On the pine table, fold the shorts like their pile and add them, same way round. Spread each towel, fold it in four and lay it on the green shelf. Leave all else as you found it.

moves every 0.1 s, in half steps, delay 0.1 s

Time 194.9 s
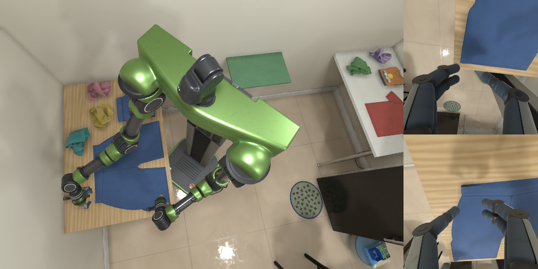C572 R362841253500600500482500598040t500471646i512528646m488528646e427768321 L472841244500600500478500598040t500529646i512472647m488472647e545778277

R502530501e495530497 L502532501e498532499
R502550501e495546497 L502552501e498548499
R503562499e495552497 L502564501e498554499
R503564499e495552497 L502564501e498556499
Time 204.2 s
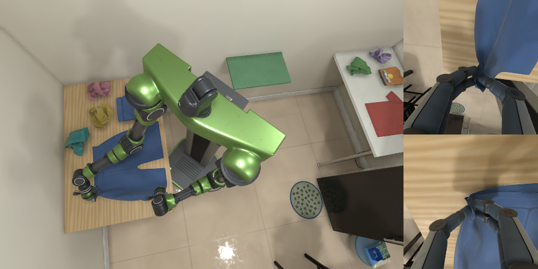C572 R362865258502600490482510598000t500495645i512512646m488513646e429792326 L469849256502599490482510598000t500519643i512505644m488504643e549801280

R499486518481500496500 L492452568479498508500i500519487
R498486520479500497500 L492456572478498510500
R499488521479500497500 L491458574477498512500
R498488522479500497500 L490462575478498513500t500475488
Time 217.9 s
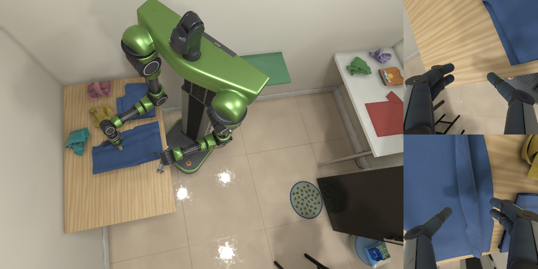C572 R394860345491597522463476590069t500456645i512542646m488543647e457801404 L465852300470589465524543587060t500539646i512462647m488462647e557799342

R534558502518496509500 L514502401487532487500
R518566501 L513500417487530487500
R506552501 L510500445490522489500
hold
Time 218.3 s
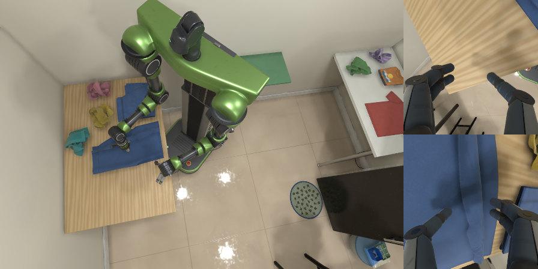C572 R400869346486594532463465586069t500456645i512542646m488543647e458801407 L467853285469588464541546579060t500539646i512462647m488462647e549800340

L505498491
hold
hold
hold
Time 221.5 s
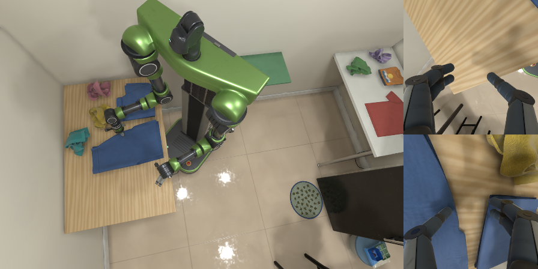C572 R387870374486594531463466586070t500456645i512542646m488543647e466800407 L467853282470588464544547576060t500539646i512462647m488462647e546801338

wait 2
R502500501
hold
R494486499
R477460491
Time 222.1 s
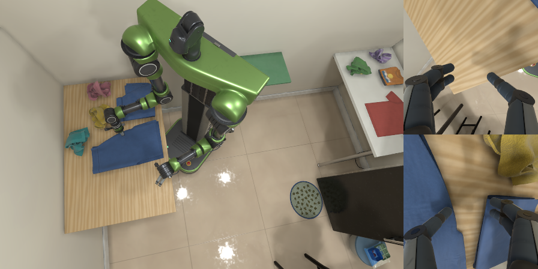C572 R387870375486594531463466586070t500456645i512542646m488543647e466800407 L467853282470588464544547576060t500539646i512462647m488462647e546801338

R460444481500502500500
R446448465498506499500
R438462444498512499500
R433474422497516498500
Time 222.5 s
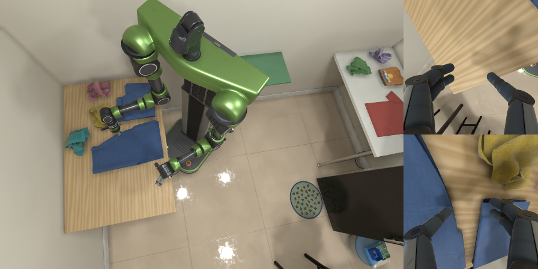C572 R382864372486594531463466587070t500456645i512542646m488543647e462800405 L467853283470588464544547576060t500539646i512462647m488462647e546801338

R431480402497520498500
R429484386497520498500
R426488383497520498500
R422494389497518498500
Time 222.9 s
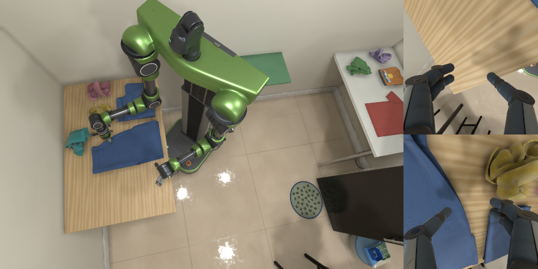C572 R371860358491595531472467590070t500456645i512542646m488543647e447801398 L467853282470588464544547576060t500539646i512462647m488462647e547801338

R419502402
R418512415498508499500
R418524427
R421532438
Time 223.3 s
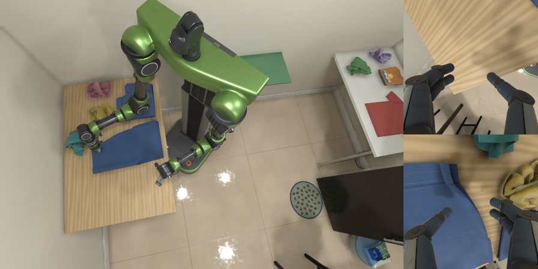C572 R359860343494595531478468592070t500456645i512542646m488543647e430797387 L467853282470588464544547576060t500539646i512462647m488462647e547801339

R434536455
R456534476
R477530495
R489524507
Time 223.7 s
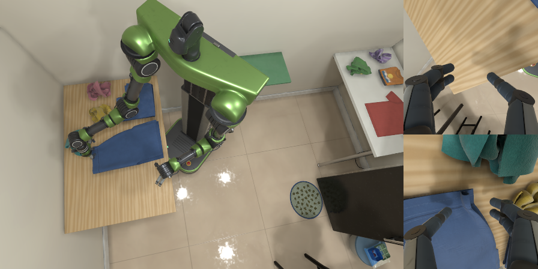C572 R346866333495595531479468593070t500456645i512542646m488543647e417790378 L467853282470588464544547576060t500539646i512462647m488462647e547801339

R495518516
R496510518
R497506524
R497502528
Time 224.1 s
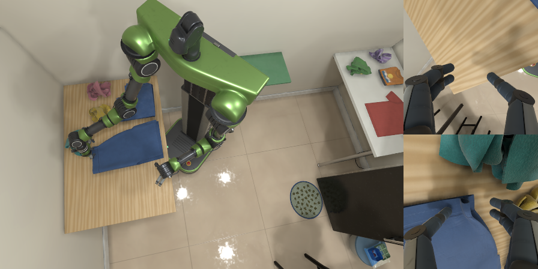C572 R344870335495595531479469593070t500456645i512542646m488543647e415790378 L467853283470588464544547576060t500539646i512462647m488462647e547801339

R496500533
R495500535
R497502536
R496502533
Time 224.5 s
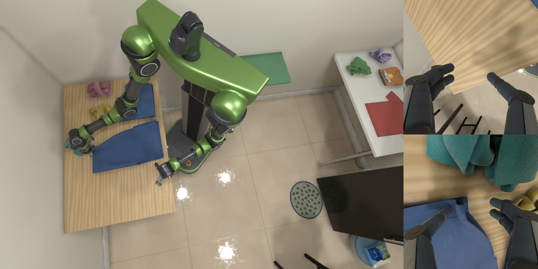C572 R344870339495595531479469593070t500456645i512542646m488543647e416791380 L467853282470588464544547576060t500539646i512462647m488462647e547801339

R496504530
R496510526
R499512518
hold
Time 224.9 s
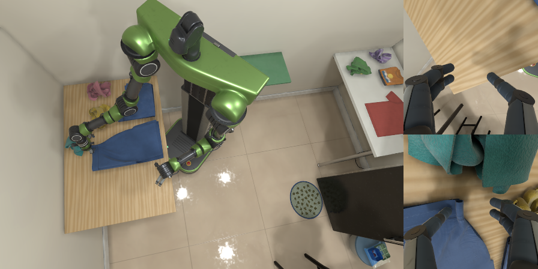C572 R343871344495595531479469593070t500456645i512542646m488543647e416791382 L467853283470588464544547576060t500539646i512462647m488462647e547801339

hold
hold
R503498499
R504494493
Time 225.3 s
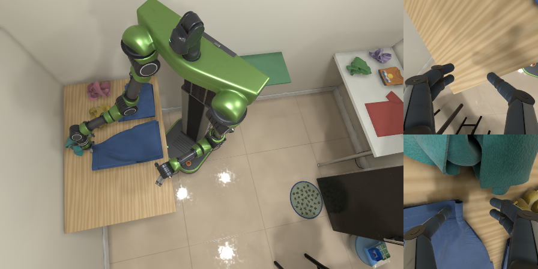C572 R342872345495595530479470593070t500456645i512542646m488543647e416791382 L467853282470588464544547576060t500539646i512462647m488462647e547801339

R505494484
R506494478
R506492478
R507490481
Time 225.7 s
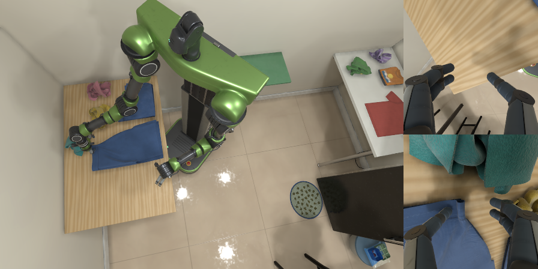C572 R343871342495595531479469593069t500457645i512542646m488543647e416791382 L467853283470588464545547576060t500539646i512462647m488462647e547801339

R504484486
R503478490
R503474495
R504474498
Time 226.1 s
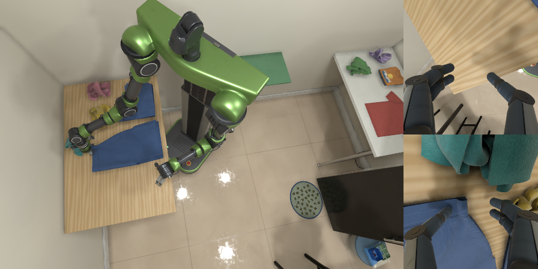C572 R343869340495595531479469593069t500456645i512542646m488543647e416791381 L467853283470588464544547576060t500539646i512462647m488462647e547801339

R503474499
R502474501
R502480501
hold
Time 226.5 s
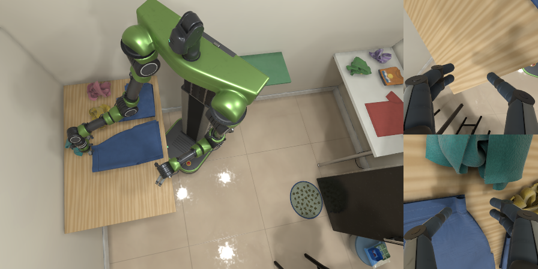C572 R343865340495595531479469593069t500456645i512542646m488543647e417791381 L467853283470588464544547576060t500539646i512462647m488462647e547801339

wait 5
L504498500
hold
hold
hold
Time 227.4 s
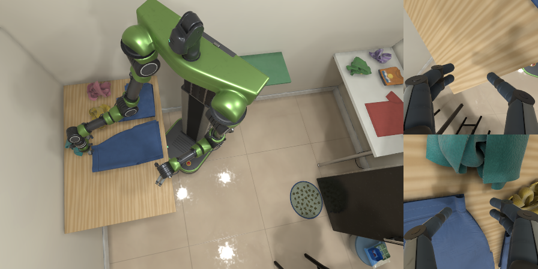C572 R343864340495595531479469593069t500456645i512542646m488543647e417791381 L467852282470588464544547576060t500539646i512462647m488462647e547801339

hold
R516492496496484500500t500501500i500499500m500499500 L503502499
R531484491494470499500t500510499i500492500m500493499 L504504498
R543480487492458498500t500503500i500496500m500497500 L505506496
R549478485490454497500t500509499i500493500m500493500 L505506496
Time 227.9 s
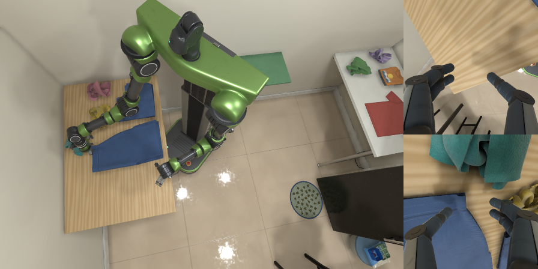C572 R345864339493595529473470592065t500459645i512541646m488541647e419792382 L467853282470588464544547576060t500539646i512462647m488462647e547801339

R551478486490452497500t500499500i500500501m500499500 L505506496
R551480486490452497500i500501500 L505506496
R552480485490452497500t500497501i500502500 L504506498
R552482485490452497500m500501500 L504506498
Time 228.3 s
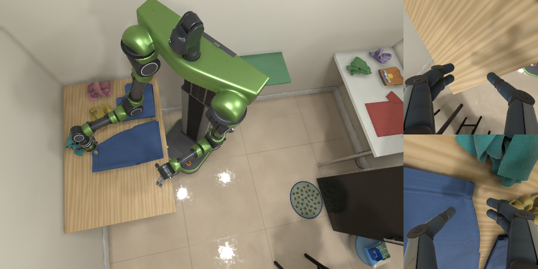C572 R352861337488597522450475583058t500463645i512537647m488537646e424795384 L468854281470588464544547576060t500539646i512462647m488462647e547801339

R554484484490452497500 L505506496
R554486484489452495500 L503506495
R554488484489452495500 L503506495
R554488484490452497500 L503506495
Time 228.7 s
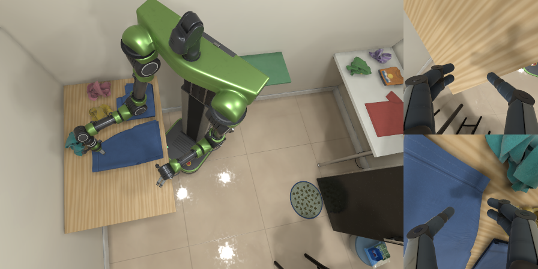C572 R361858334485598513429480568060t500461646i512538646m488538646e429797386 L468855281470588464545547576060t500539646i512462647m488462647e547801339

R555490482490452497500 L504506498
R557492483490452497500 L504506498
R557494483492452498500 L504506498
R560496483493452500500 L504506498500502500500
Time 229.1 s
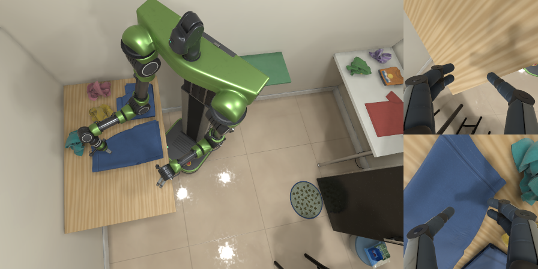C572 R369857331485599503413485548060t500461646i512538646m488538646e433798387 L468856280470588464544547576060t500539646i512462647m488462647e546801339

R560498483495452504500 L504506498
R561498481498452508500 L504504498499502497500
R561500481498452511500 L503504495499502497500
R562500479500452512500 L502504497499504497500
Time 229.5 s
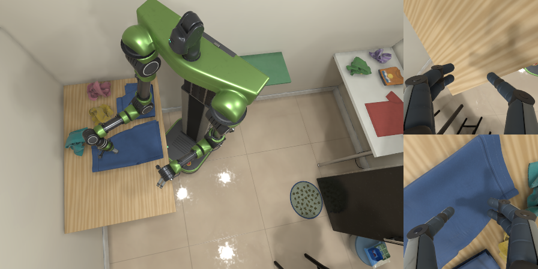C572 R378856327483598496404485524060t500461646i512538646m488538646e438799389 L469857279470588464545547576060t500539646i512462647m488462647e546801339

R564502480499452513500 L502506497499504497500
R565500478499452513500 L504506498500504496500
R566502479499452513500 L504506498
R566502479499452513500 L504504498500502496500
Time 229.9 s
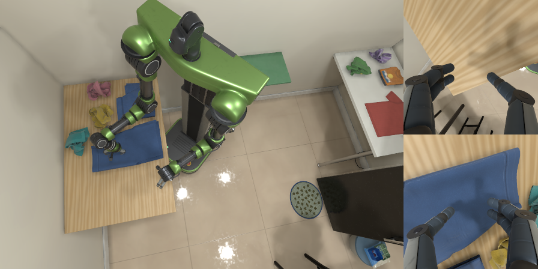C572 R388857324478597490403478498060t500461646i512538646m488538646e443800391 L469858279471589464548546575060t500539646i512462647m488462647e545801338

R567504478499454513500 L502504497
R569504479500454512500 L502504497499502497500
R570506477498452511500 L502504497499504497500
R569506479498452511500 L502504497
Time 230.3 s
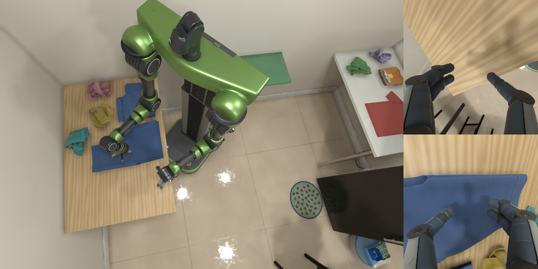C572 R398857320474595483408470473060t500461646i512538646m488538646e448800394 L469859278472589465549545575060t500539646i512462647m488462647e544801337

R570508477497452512500 L504504498500504496500
R570508477499452513500 L503504499
R573510476499452513500 L503504499500502496500
R573510476499452513500 L501504498
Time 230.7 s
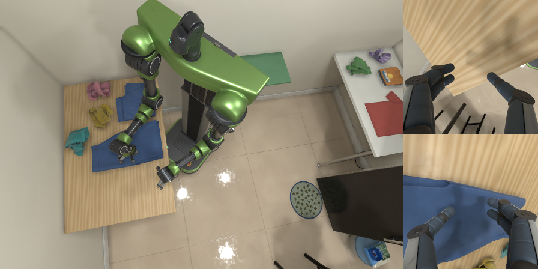C572 R408858317474594477419465453060t500461646i512538646m488538646e451801397 L469860277473590465551544574060t500539646i512462647m488462647e544801337

R573514476499452513500 L502504497500502496500
R570514477498456511500 L504504498
R552510485499468509500 L503504499501502498500
hold
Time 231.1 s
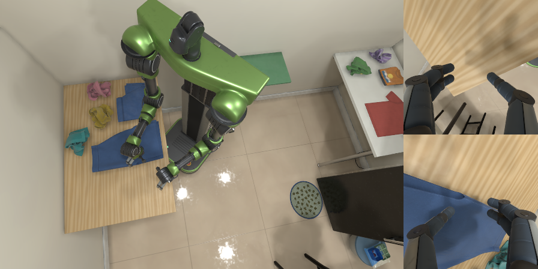C572 R421860312474591468440459432060t500461646i512538646m488538646e452801399 L470861277475591466553542573060t500539646i512462647m488462647e543801336

R511500497 L500500500500502500500
hold
hold
R502500501
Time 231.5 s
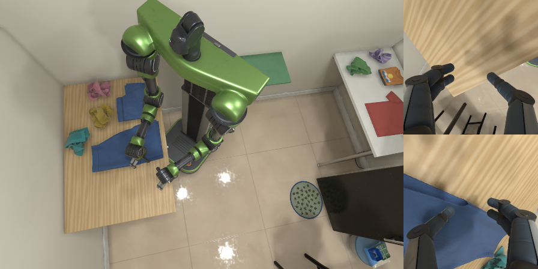C572 R424861310474591466446458427060t500461646i512538646m488538646e453801400 L470861277475591466554542573060t500539646i512462647m488462647e542801336

R502494501 L501494503
R502482501e500482500 L501480503e500482500
R501462503e500464500 L501462503e500464500
R501444503e500448500 L502444501e500448500
R501434503e500444500 L502434501e500444500
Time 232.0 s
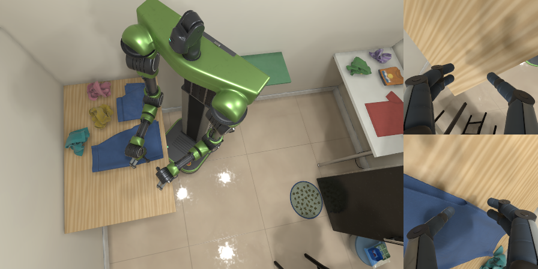C572 R424860310474591466446458427060t500461646i512538646m488538646e453799399 L470860277475591466554542573060t500539646i512462647m488462647e542799336

R502434501e500444500 L502434501e500444500
R502438501e500444500 L502438501e500444500
R502452501e500444500 L502452501e498444499
R500470500e500458500 L502470501e498458499
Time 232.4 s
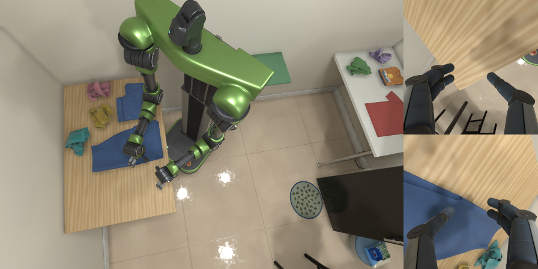C572 R424849310474591466446458427060t500461646i512538646m488538646e453790400 L470849277474591466554542573060t500539646i512462647m488462647e542790336

hold
hold
hold
hold
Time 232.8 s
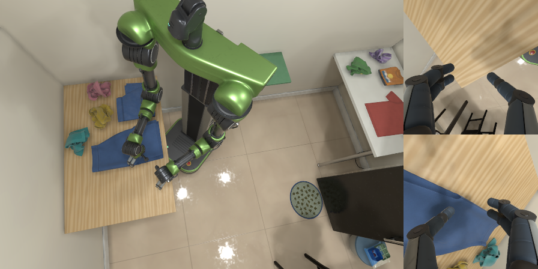C572 R424845310474591466446458427060t500461646i512538646m488538646e453785399 L470845277475591466554542573060t500539646i512462647m488462647e542785336

B500500497
L501498503 B500502489
B500505477
B500507465
B501509454
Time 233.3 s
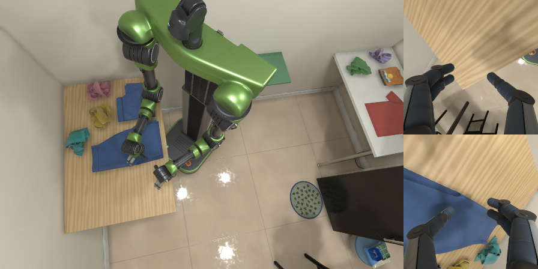C572 R423845313473591467444458429060t500461646i512538646m488538646e454785401 L467845278474591467556542571060t500539646i512462647m488462647e542785334

B501511444
B501513436
B501514429
B502515424
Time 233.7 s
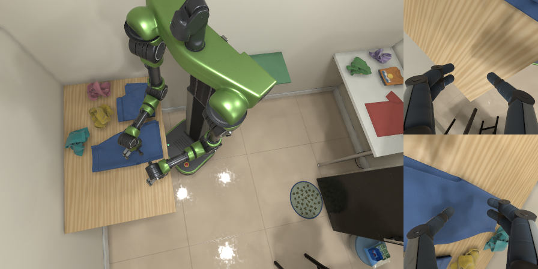C572 R416845324469591472433458439060t500461646i512538646m488538646e460785406 L454845282469591472567542561060t500539646i512462647m488462647e537785327

B502515420
B502515419
B502515420
B502515423
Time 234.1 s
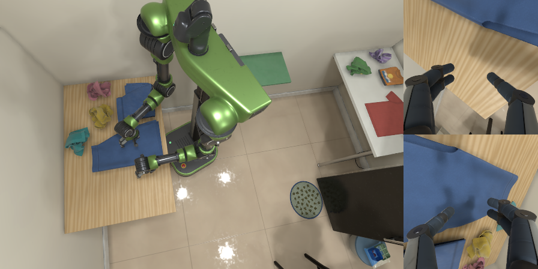C572 R409845342463591479421458455060t500461646i512538646m488538646e471785412 L437845293463591480579542545060t500539646i512462647m488462647e527785318

B501514427
B501513434
B501511442
B501509452
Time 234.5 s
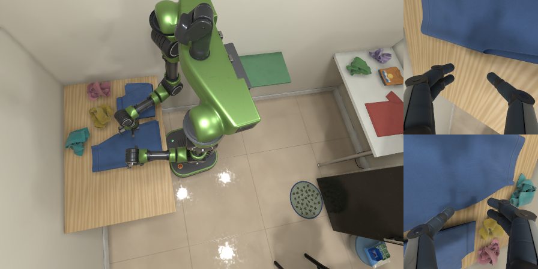C572 R407845360460591488413458473060t500461646i512538646m488538646e482785415 L424845306460591488587542527060t500539646i512462647m488462647e517785311

B500507462
B500505474
B500503486
hold
